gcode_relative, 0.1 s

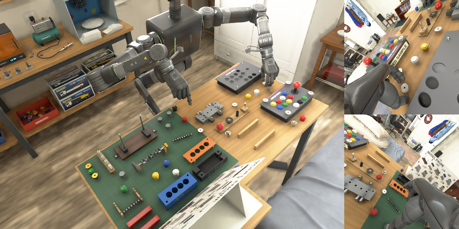R 427 -299 994, 0 0 -100, 100 1 0, 72, tips 15 -12 123, 15 105 124, 6 44 74, -10 40 66, -21 39 59. L 510 235 824, 0 0 -100, -87 49 0, 37, tips 15 -21 124, 24 -73 125, 6 -73 125, -10 -41 67, -21 -39 60. Base. Camera 1110 -812 1735, -59 39 -70, 63 77 -10

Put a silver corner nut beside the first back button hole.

T1 G91 G1 X0.0 Y0.0 Z0.0 A0.0 B0.0 C0.0 S71.9
T2 G91 G1 X0.0 Y0.0 Z-3.1 A0.0 B0.0 C0.0 S37.3
